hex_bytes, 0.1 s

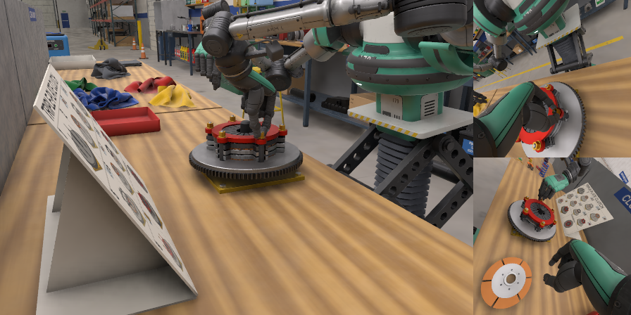R -58 176 1154, 0 100 0, -14 0 -99, 10, tips 15 29 125, 15 64 126, 6 44 75, -10 40 66, -22 39 59. L 47 221 816, 0 100 0, -61 0 -79, 0, tips 16 -36 124, 16 -59 126, 7 -44 70, -10 -40 61, -21 -40 56. Base. Camera 342, 0 32 95, 100 1 0

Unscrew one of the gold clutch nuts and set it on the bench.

800800800800800800E678008008008008008008008008008008008008008008007FF7FB7FF7FB7F9590FFF8008008008008008008007FF7F0800800800800800800800800800
